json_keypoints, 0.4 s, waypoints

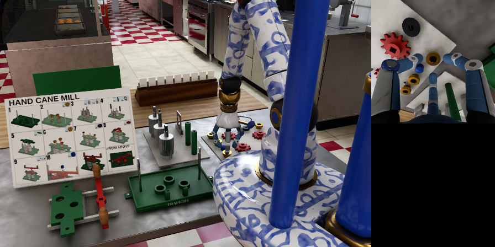R 407 -96 53, 0 0 -100, 15 99 0, 46, tips 0 -31 147, 26 16 147, -26 15 147. Base. Camera -417 630 689, 75 -49 -44, -55 -83 -1
{"arm": {"points": [407.1, -95.8, 172.8, 401.8, -128.1, 52.7, 411.8, -63.2, 52.8], "thumb": [0.0, -31.2, 146.9], "index": [26.5, 15.6, 146.6], "middle": [-26.5, 15.3, 146.6]}, "base": [0.0, 0.0, 0.000]}

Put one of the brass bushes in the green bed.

{"arm": {"points": [406.2, -96.1, 166.0, 401.3, -128.4, 46.0, 411.3, -63.6, 46.0], "thumb": [0.0, -30.7, 146.1], "index": [26.7, 15.8, 146.7], "middle": [-26.8, 15.6, 146.7]}, "base": [0.1, 0.1, 0.000]}
